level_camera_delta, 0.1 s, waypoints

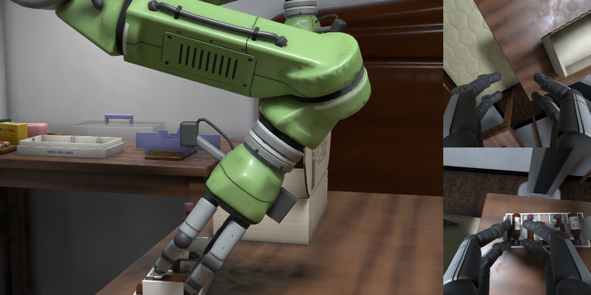R -43 245 725, -58 81 7, 12 0 99, 18, tips 18 -17 146, 18 17 147, -18 16 146, -18 -16 147. L 155 116 1283, 8 99 -7, -70 0 -71, 52, tips 18 34 147, 18 -34 147, -18 -34 146, -18 34 147. Base. Camera 286, 0 16 99, 100 0 0

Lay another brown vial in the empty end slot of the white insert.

R502491501500500499501t500501500i500500500m500504501r500498500 L501500501500500500501t500500500i500500500m500499500r500501500 B500500500
